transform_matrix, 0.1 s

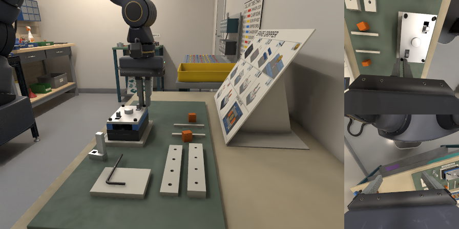R 274 -121 320, 0 0 -100, 0 100 0, 110. L 440 321 83, 0 0 -100, -98 -21 0, 7. Base. Camera 693 -208 266, -29 89 -36, 95 31 -1
right matrix: -1.000 0.000 -0.002 0.274 0.000 1.000 0.000 -0.121 0.002 0.000 -1.000 0.320; gripper: 0.110
left matrix: 0.211 -0.977 -0.005 0.440 -0.977 -0.211 0.003 0.321 -0.004 0.004 -1.000 0.083; gripper: 0.007
base: 0.000 0.000 0.000

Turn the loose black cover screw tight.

right matrix: -1.000 0.000 -0.001 0.274 0.000 1.000 -0.001 -0.121 0.001 -0.001 -1.000 0.320
left matrix: -0.331 -0.944 0.002 0.444 -0.944 0.331 -0.002 0.322 0.001 -0.002 -1.000 0.083; gripper: 0.000
